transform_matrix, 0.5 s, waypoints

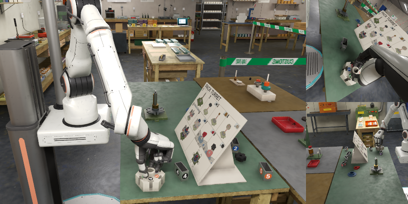R 346 -323 920, 0 -1 -100, 68 73 -1, 26, tips 22 42 177, 34 89 178, 9 90 178, -14 57 87, -30 57 79. Base. Camera 269 -1055 1489, 11 92 -38, 99 -11 1
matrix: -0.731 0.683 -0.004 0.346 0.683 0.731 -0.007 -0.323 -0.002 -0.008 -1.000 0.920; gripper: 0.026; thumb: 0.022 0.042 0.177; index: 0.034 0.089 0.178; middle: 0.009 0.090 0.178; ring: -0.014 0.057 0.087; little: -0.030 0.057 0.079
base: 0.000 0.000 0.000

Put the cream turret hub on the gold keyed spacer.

matrix: -0.628 0.778 0.003 0.364 0.778 0.628 0.001 -0.294 -0.001 0.003 -1.000 0.962; gripper: 0.011; thumb: 0.025 0.071 0.166; index: 0.031 0.074 0.174; middle: 0.009 0.076 0.172; ring: -0.014 0.059 0.080; little: -0.030 0.058 0.074
